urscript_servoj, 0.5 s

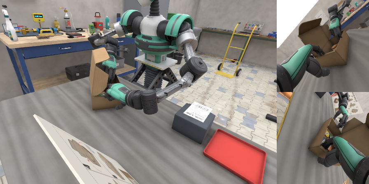R joints 65 36 -71 123 44 -71 13, 425 18 43, 23 -12 -96, 45 89 0, 31, tips 15 24 124, 24 70 125, 6 70 125, -10 41 66, -21 39 60. L joints 58 45 -43 56 132 -86 -93, 553 233 57, 5 -59 -81, -1 81 -59, 60, tips 16 -10 124, 24 -85 125, 7 -86 125, -10 -40 66, -22 -39 60. Torso joints 237. Base. Camera 871 670 409, -64 -59 -49, -70 71 7
servoj([1.1298, 0.6271, -1.2404, 2.1458, 0.7596, -1.2332, 0.2320]) # right
rq_move(173) # right
set_thumb([0.015, 0.024, 0.124]) # right
set_index([0.024, 0.070, 0.125]) # right
set_middle([0.006, 0.070, 0.125]) # right
set_ring([-0.010, 0.041, 0.066]) # right
set_little([-0.021, 0.039, 0.060]) # right
servoj([1.0099, 0.7840, -0.7528, 0.9840, 2.3095, -1.5005, -1.6243]) # left
rq_move(94) # left
set_thumb([0.016, -0.010, 0.124]) # left
set_index([0.024, -0.085, 0.125]) # left
set_middle([0.007, -0.086, 0.125]) # left
set_ring([-0.010, -0.040, 0.066]) # left
set_little([-0.022, -0.039, 0.060]) # left
set_torso([0.237])
set_base([0.000, 0.000, 0.0000])

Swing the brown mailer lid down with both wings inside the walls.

servoj([1.1337, 0.6198, -1.2399, 2.1361, 0.7643, -1.2348, 0.2289]) # right
rq_move(207) # right
set_thumb([0.015, 0.031, 0.124]) # right
set_index([0.024, 0.063, 0.125]) # right
set_middle([0.006, 0.063, 0.125]) # right
set_ring([-0.010, 0.041, 0.067]) # right
set_little([-0.021, 0.040, 0.060]) # right
servoj([1.0166, 0.7751, -0.7766, 0.9612, 2.2734, -1.4945, -1.6167]) # left
rq_move(134) # left
set_thumb([0.016, -0.009, 0.124]) # left
set_middle([0.005, -0.058, 0.119]) # left
set_ring([-0.011, -0.040, 0.067]) # left
set_little([-0.021, -0.039, 0.060]) # left
